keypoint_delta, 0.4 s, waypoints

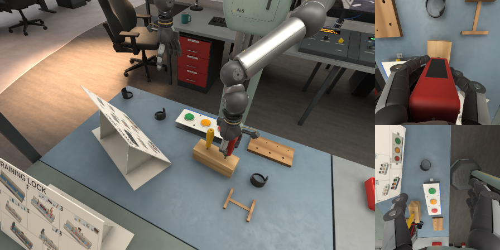R -80 441 821, 1 100 0, 43 0 90, 126, tips 0 -73 145, 23 71 147, 0 71 147, -23 71 147. L 172 608 456, 8 100 1, -56 5 -82, 35, tips 0 27 144, 23 -24 147, 0 -26 147, -23 -22 147. Base. Camera 759, 2 73 68, 100 -2 0

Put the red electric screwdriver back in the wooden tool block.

R500500500t500500500i500500500m500500500r500500500 L500502500509499513492501488t500480493i500511497m500512497r500511497 B500500500
